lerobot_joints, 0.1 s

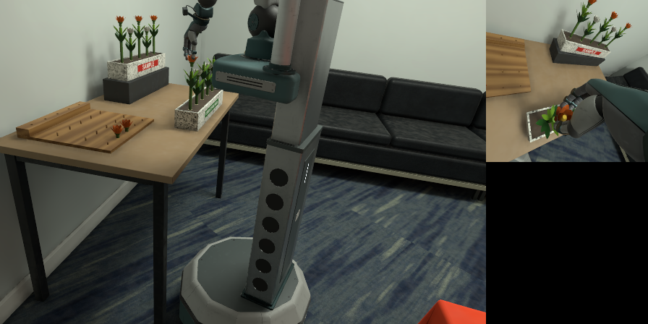R joints 26 12 133 12 10, 429 -160 1063, -16 20 -97, 80 -55 -25, 28, tips 15 25 125, 24 67 125, 6 69 126. Torso joints 752. Base. Camera -341 1052 1281, 34 -84 -43, -90 -42 11
{"j1.pos": 26.4, "j2.pos": 11.7, "j3.pos": 133.4, "j4.pos": 12.0, "j5.pos": 9.9, "grip.pos": 29, "thumb_x.pos": 15.3, "thumb_y.pos": 25.5, "thumb_z.pos": 124.5, "index_x.pos": 23.7, "index_y.pos": 67.1, "index_z.pos": 125.5, "middle_x.pos": 6.1, "middle_y.pos": 69.4, "middle_z.pos": 125.8, "t1.pos": 752.1, "forward.pos": 0.0, "left.pos": 0.0, "turn_left.pos": 0.0}

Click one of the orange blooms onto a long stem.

{"j1.pos": 26.4, "j2.pos": 12.8, "j3.pos": 133.7, "j4.pos": 10.5, "j5.pos": 9.7, "grip.pos": 13, "thumb_x.pos": 15.7, "thumb_y.pos": 39.0, "thumb_z.pos": 121.6, "index_x.pos": 23.3, "index_y.pos": 62.2, "index_z.pos": 124.3, "middle_x.pos": 6.0, "middle_y.pos": 60.3, "middle_z.pos": 122.9, "t1.pos": 752.2, "forward.pos": -0.1, "left.pos": 0.0, "turn_left.pos": 0.0}
